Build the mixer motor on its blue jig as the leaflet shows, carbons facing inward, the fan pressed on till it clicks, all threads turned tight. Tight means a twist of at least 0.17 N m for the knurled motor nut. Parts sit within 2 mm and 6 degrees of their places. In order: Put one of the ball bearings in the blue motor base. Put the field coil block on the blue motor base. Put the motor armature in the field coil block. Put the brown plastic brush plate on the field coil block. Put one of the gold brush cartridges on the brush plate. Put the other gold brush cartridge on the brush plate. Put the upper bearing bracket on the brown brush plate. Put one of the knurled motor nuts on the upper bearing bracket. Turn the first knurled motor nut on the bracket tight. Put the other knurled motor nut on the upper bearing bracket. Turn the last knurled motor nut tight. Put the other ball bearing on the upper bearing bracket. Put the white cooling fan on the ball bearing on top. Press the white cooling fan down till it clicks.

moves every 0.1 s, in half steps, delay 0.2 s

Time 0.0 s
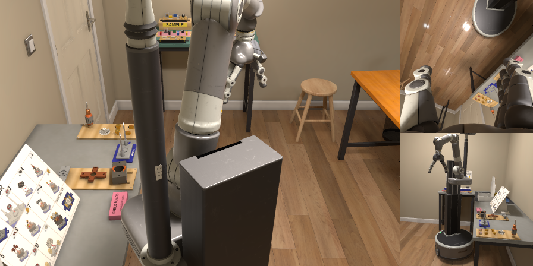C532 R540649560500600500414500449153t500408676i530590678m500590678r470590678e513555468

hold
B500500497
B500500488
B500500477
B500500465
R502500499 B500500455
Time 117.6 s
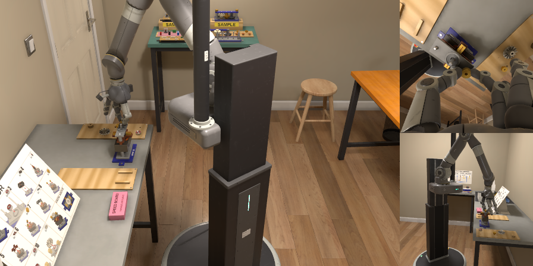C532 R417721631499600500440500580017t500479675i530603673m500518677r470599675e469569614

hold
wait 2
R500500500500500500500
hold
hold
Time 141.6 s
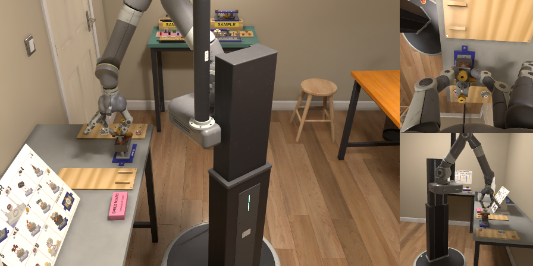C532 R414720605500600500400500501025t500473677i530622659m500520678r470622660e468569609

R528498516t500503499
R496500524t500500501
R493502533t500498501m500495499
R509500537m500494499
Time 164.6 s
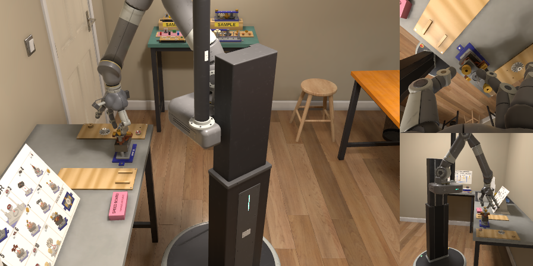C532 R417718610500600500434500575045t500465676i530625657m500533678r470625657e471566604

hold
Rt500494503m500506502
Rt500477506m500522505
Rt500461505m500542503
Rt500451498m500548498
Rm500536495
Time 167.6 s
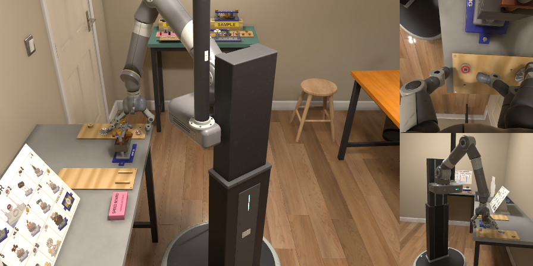C532 R428749659500600499400500501051t500457670i530625657m500531660r470625657e464589646

Rt500508501i500496504m500484494r500496504
Rt500496503i500501500m500500501r500501500
Rt500498498m500504502
Rt500499497i500501499m500506503r500501499
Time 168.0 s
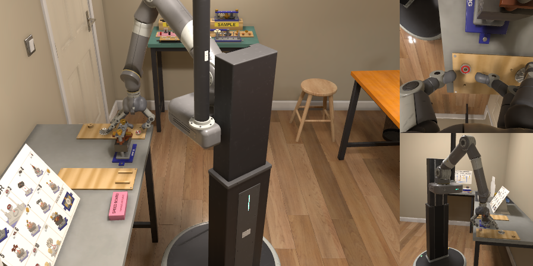C532 R428749659500600500400500502030t500468661i530624658m500521657r470624658e464589646

R500504500m500496501
R500512500t500502498m500495500
R500520500t500503499m500495500
R498526501t500507500m500495500
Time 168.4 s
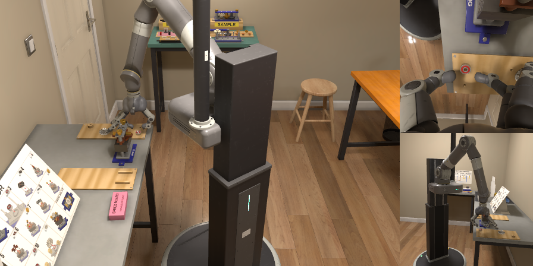C532 R428751659500600500400500502034t500467658i530623659m500524660r470623659e464590647

R500524500t500506500m500495500
R503516500t500505500m500495500
R501508502t500504500m500495500
Rt500504500m500499500
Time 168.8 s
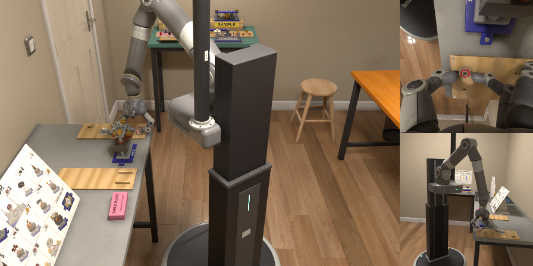C532 R428755659500600499400500502024t500472658i530622659m500519660r470623659e461594648

Rt500501499m500498499
Rt500503498i500500499m500495498r500500499
Rt500503498i500499500m500493497r500499500
Ri500499500m500494498r500499500
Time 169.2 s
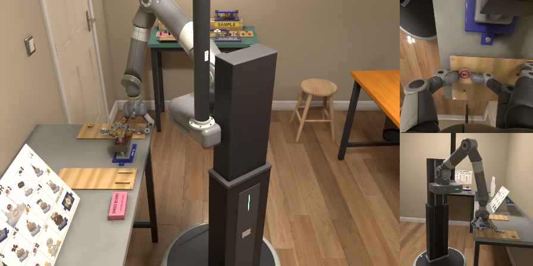C532 R428756659500600500400500502021t500474658i530622660m500518660r470622660e461594648

Rr500502499
hold
hold
Ri500505496r500501499
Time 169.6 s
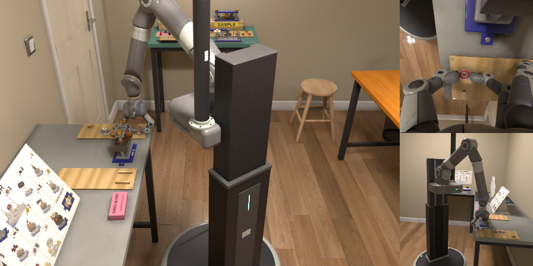C532 R428756659500600500400500502020t500474658i530616665m500517660r470620661e461594648

R502490499r500498502
R502478499
R500452500
R500426500t500505498i500501499m500492497r500500499
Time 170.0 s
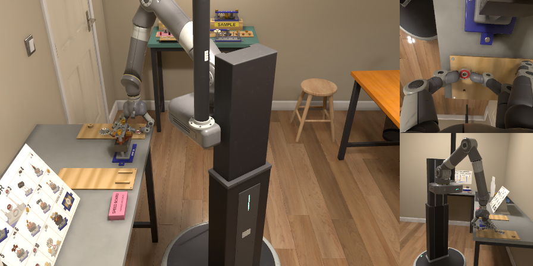C532 R428753659500600500400500502020t500474658i530619662m500517660r470619662e462592647

R498406491
R495396481t500506498m500490496r500501499
R489396463t500507497i500501499m500489495r500502498
R484404444
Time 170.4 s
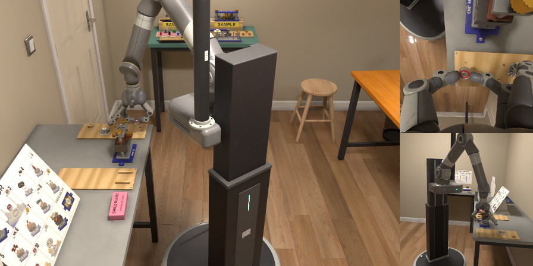C532 R427734657499600500400499502020t500474658i530617664m500517661r470615665e473578641

R477424423t500508496i500501499m500488493r500503498
R475446407
R473464402t500509496i500502499m500486493r500503497
R473476402
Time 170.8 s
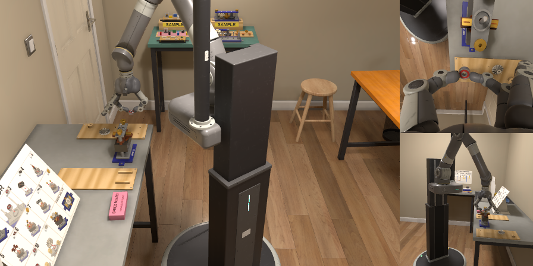C532 R423717641500600500400500502020t500474659i530614666m500516661r470615665e479568627

R477488416t500510496i500502499m500485492r500501499
R482498435t500511495i500499500m500484491
R487508462
R496514485t500512494m500483490r500503498
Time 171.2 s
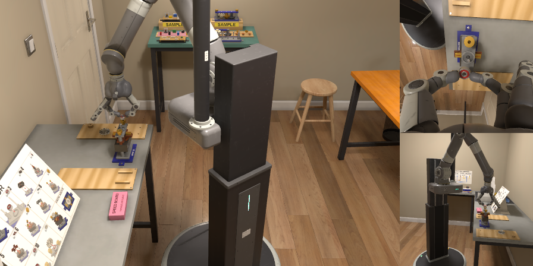C532 R417714622500600500400500502020t500474659i530614666m500516661r470612667e477566618

R499512498
Rt500513493i500504497m500482489
hold
Rt500514493i500504497m500480488r500499500
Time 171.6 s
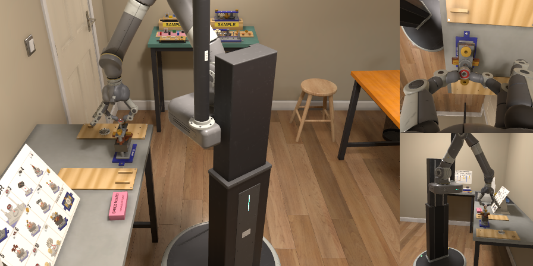C532 R417716621500600500400500502019t500474659i530609669m500516661r470614666e475567618

hold
Rt500515492m500479487r500499501
Ri500503498m500478487r500494504
hold
Rt500516491i500502498m500477485r500497502
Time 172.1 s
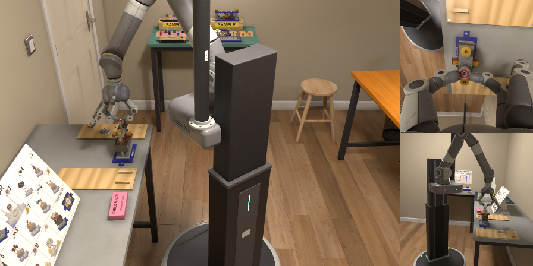C532 R417716621500600500400500502019t500474659i530610669m500516661r470612667e475567618

R500502500499500498500m500476485r500497502
R496506501495500497500
R496506501t500518490i500495503m500475484
R498506501i500492505r500498501
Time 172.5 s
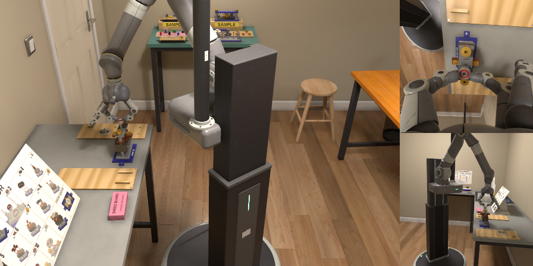C532 R417716621501600498400501502019t500474659i530611668m500516661r470607671e474568620

R502506499i500492505m500474483
R502506499t500519489i500494503m500473482r500498501
R500506500i500496502r500497501
R500506500t500520488i500496502m500472481r500496502
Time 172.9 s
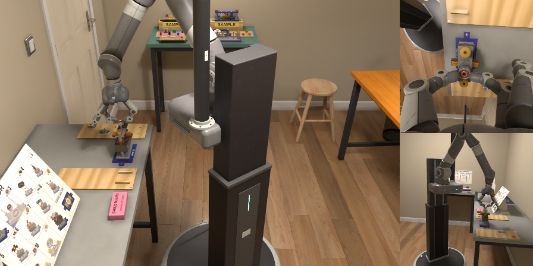C532 R416718621501600497400502502019t500474660i530604672m500516661r470605672e473569621

R500504500i500495502r500496502
R500504500r500495502
R501506502i500496502
R501506502r500496502
